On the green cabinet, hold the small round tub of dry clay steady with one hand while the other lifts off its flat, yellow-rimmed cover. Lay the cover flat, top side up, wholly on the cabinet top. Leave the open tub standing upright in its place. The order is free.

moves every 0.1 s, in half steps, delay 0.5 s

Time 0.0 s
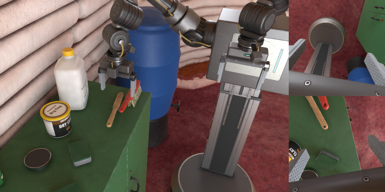C535 R479638447500600501594500465110e483545506 L577611423500600500406500535110e644523432

hold
R492504502500496502500
R480512507500490504500
R462524515500482508500
R444536519500474514500
R437540522500470516500
R435540522502468518500
R439536522506468518500
R443534521509466520500
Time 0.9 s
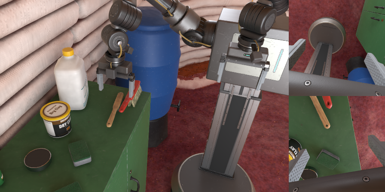C535 R477639448499600501595502468110e483545506 L578611423500600500406500535110e644523432

R448528519511468520500
R454524515511468520500
R458520513511468520500
R462518513510468518500
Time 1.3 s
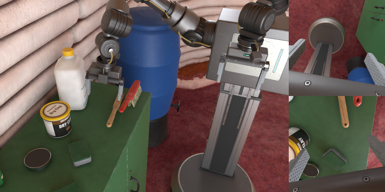C535 R463647453487599500599513491110e480549508 L577611423500600500406500535110e644523432

R468514511510468518500
R472512509512468518500
R476510507512470518500
R478508505512470518500
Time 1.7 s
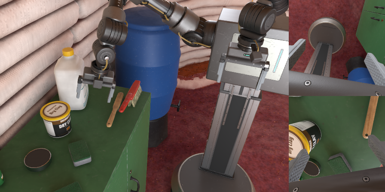C535 R452653457473596503595526516110e479551505 L577611423500600500406500535110e644523432

R480508505512468518500
R482506504512468518500
R486504502512468516500
R486502502512470516500
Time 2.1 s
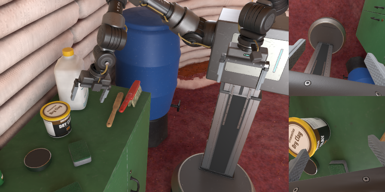C535 R446656459462593503587534537110e478552503 L577611423500600500406500535110e644523432

R488502502514470518500
R488502500514470518500
R490502500514468518500
R492502500514468516500
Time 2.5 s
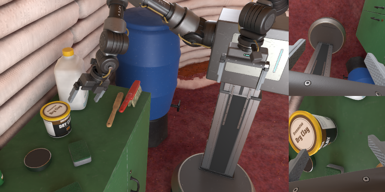C535 R442658460451587502571539558110e478553501 L577611423500600500406500535110e644523432

R492500500514470518500
R492500500514470518500
R492500498514470518500
R494500498514470518500
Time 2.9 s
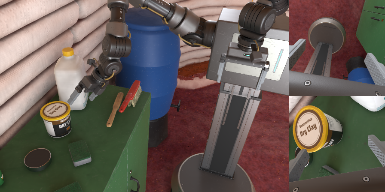C535 R439659460441581498551540576110e479553498 L577611423500600500406500535110e644523432

R494498498515472520500
R494498500517472520500e498506492
R496498500517472520500
R496498498517472520500
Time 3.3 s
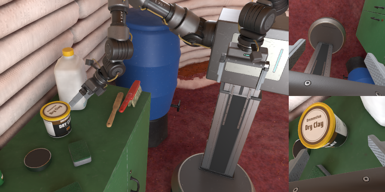C535 R437659460432572491525535591110e478554497 L577611423500600500406500535110e644523432

R496500498517472520500
R496500498517472522500
R496498498515474522500
R496498498515476522500
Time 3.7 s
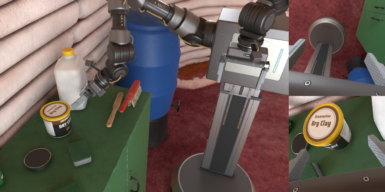C535 R436659460426565485504527596110e477556496 L577611423500600500406500535110e644523432

R498498498512480518500
R500498500510484512500
R500498500506490508500
hold
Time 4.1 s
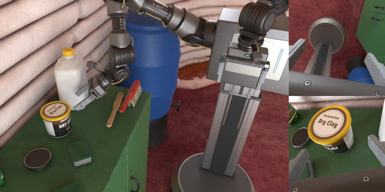C535 R435659459420555476479512597110e476559497 L577611423500600500406500535110e644523432

hold
hold
hold
R500502500
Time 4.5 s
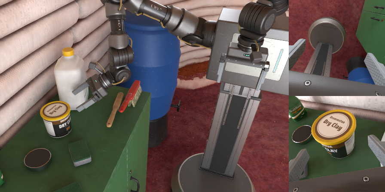C535 R434658459418549469465501594110e473562501 L577611423500600500406500535110e644523432

R496516498
R490538494e484534500
R482564488500498498500e476556505
R470580483e476564495
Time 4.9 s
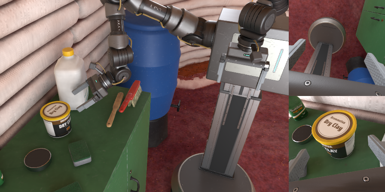C535 R434658459418548469464500593110e473562503 L577611423500600500406500535110e644523432

R451584479500498500500e481566476 L500500500
R441574474
R441552472
R449526473
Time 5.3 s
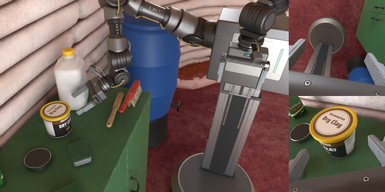C535 R433663458418548469464500593110e471566502 L578611423500600500406500535110e644523432

R462512483500498500500
R476504491
R488500494
hold
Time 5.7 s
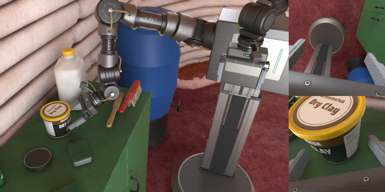C535 R422680453419549468463500593110e467579499 L577611423500600500406500535110e644523433

hold
R502500500500500500493
R500500500
hold
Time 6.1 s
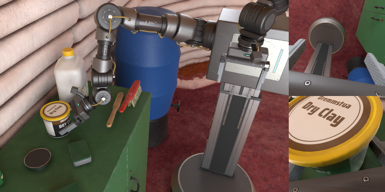C535 R415682450419549468463500593110e467583495 L578611423500600500406500535110e644523433

R500498500500500500493
hold
R500498500500500500493
hold
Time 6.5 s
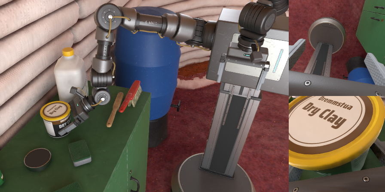C535 R415683450419549467463500593109e467583495 L578611423500600500406500535110e644523433

R500500500500500500493
hold
hold
R502486500
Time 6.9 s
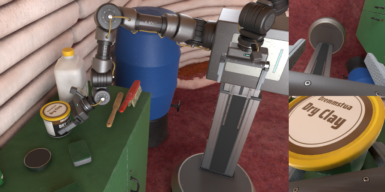C535 R415683450419549467463500593099e467583495 L577611423500600500406500535110e644523433

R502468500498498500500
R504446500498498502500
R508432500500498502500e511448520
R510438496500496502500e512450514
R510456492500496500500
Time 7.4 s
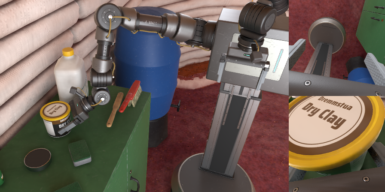C535 R415683450419549467463500593097e467583495 L578611423500600500406500535110e644523433

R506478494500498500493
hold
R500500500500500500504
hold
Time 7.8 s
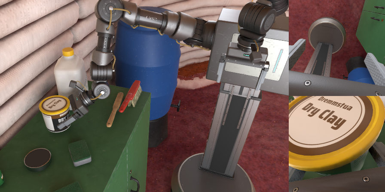C535 R415675450419548466462501592100e468576499 L577611423500600500406500535110e644523432

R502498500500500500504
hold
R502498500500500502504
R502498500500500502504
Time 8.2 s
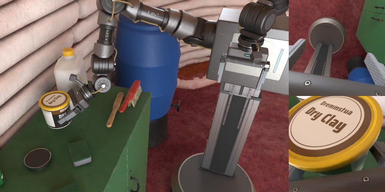C535 R417667449420548465460500591103e470570500 L578611423500600500406500535110e644523432

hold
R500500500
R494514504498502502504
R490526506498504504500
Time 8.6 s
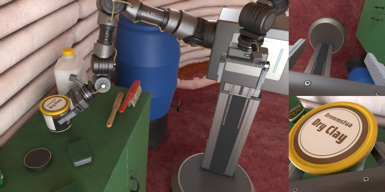C535 R416667449420549465460500591102e470571500 L577611423500600500406500535110e644523432

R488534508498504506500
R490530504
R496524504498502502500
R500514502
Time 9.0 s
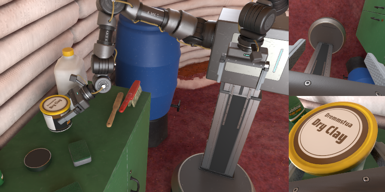C535 R417667449420548465460500591101e470571500 L577611423500600500406500535110e644523432

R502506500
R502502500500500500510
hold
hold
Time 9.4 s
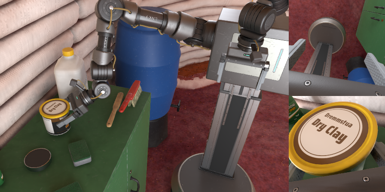C535 R414674450418545466462500592100e468577498 L577611423500600500406500535110e644523432

hold
R500502500
hold
hold
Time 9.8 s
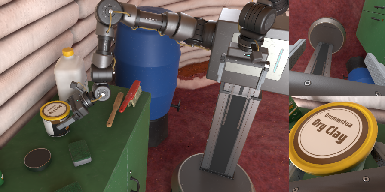C535 R414676450417545466462501593101e467580497 L578611423500600500406500535110e644523432

hold
R506508504502500500500
R510518506502500498500
R506526504502500496500
R500526500502500494500
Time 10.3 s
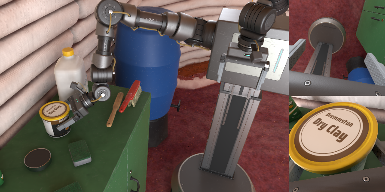C535 R414676450417545466462501593110e467580497 L578611423500600500406500535110e644523432

R494520498
R492510496502498498500
R496504496
R498500498
hold
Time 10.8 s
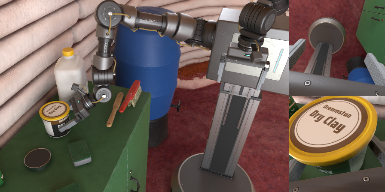C535 R415679451418546467462500593110e467582497 L578611423500600500406500535110e644523432

hold
R500500500500502500491
hold
R500500500500500500500
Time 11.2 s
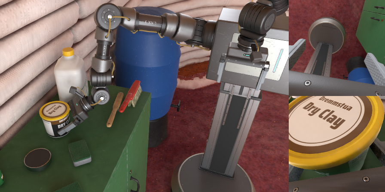C535 R414682450419548467462500592110e467583496 L577611423500600500406500535110e644523432

hold
hold
hold
R502498500500500500491
hold
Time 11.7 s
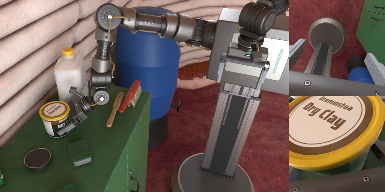C535 R414683450419548467462500593110e467584496 L577611423500600500406500535110e644523432

hold
R500500500500500500491
hold
R500500500500500500491
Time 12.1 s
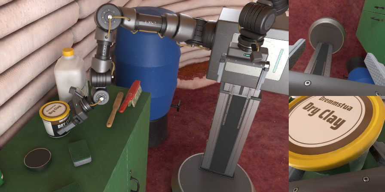C535 R414683450419548467462500593102e467584496 L577611423500600500406500535110e644523432

hold
R500496500
R500486500
R500470498e504476508
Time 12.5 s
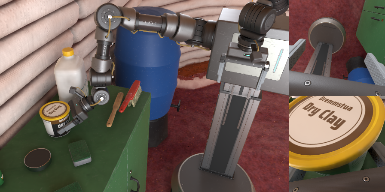C535 R414682450419548467462500593097e467584496 L577611423500600500406500535110e644523432

R504448498e508458514
R508432496498498500500e511448522
R510438494498496500500
R510456494500496500500
R506478496
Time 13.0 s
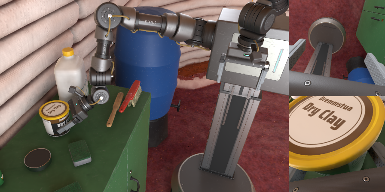C535 R414681450419549467462500593096e467583496 L577611423500600500406500535110e644523432

R502492498
R500498498
hold
R502496500 L500498500500500502460
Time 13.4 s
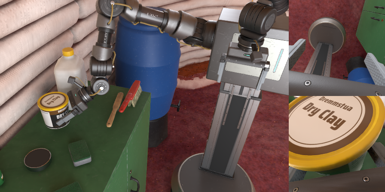C535 R415669449420549465460501592096e469573500 L578611423500600500406500535110e644523432

R506490498500498502500 L488498500500500506460
R510484494500494502500 L472500499502498514460
R518474488500492500500 L452500497505496524460
R526466481500488500500 L436498496505496532460
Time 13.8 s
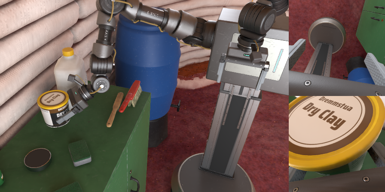C535 R415667449420549465460500592096e469571501 L577611423500600500406500535110e644523432

R535458475500484502500 L430496496507496536460
R545456471500480502500 L426494498507496536466
R549456467498478500500e518462510 L424492496509494538500
R549458469500478500500e516464512 L424490496509494538500
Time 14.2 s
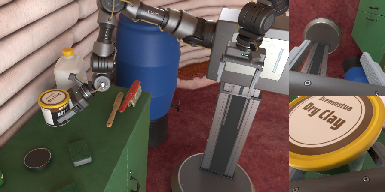C535 R417665448421548463458500591096e470570501 L573611423493600501406493534086e644524431

R551458469500478500500e514468518 L426490496509496538500
R553454469500478500500e515470522 L426490496509496538500
R551456473500478500500e515472524 L426488496509494538500
R551454473498476500500e517472524 L426486496509494538500
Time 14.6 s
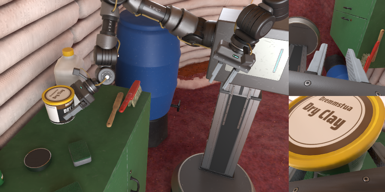C535 R424657442425548454447499585096e472563504 L558610422470595505410469530030e645528422

R553456473498476500500e517472524 L428486496509496538500
R553456475500478500500e517474524 L430486494509496538500
R553454475500478500500e519472524 L430484492509496540500
R553454477500478500500e517474526 L432486494507496538500
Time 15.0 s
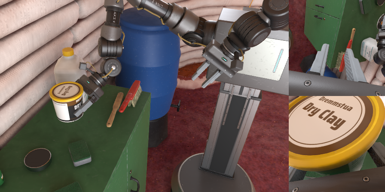C535 R435648436434548443434500575096e476556507 L543608422446583510420445524030e644534413

R553454479500476500500e511486542 L434486494507496538500
R554454481500476500500e509490546 L436484494507498538500
R552454481500476500500e513486536 L438486494507500538500
R554452481500478500500e521476525 L438484494507500538500
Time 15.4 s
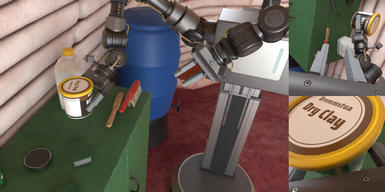C535 R445639431444548433423500564096e479550512 L527605421426566513436425517030e641543406

R554452481500478500500e517482528 L444486491509502538500
R554454483498478500500e509496538 L448486489509504538500
R546460487498480500500e505498534 L452486491511506536500
R538466493500482500500e509494524 L456488495511508534500
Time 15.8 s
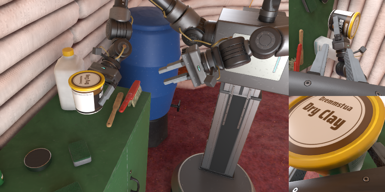C535 R456630426456548424413500550096e482546519 L514602419411543514458410512030e637554400

R526474493500488500500e510490512 L468492497509508526500
R520484495500492500500 L480496497506506518500
R512490498
hold
